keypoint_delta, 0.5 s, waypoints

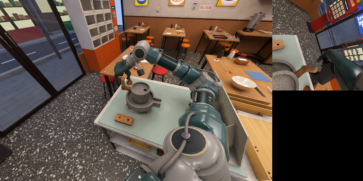R -85 344 463, -5 93 37, -99 2 -16, 29, tips 15 17 124, 15 77 126, 6 44 73, -10 41 62, -22 40 57. Base. Head -42 44. Camera 1389, 0 70 72, 100 0 0

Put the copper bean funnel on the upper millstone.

R501494504495501494503500497t501503500i501496499m500500500r500499503l500500503 B500500500
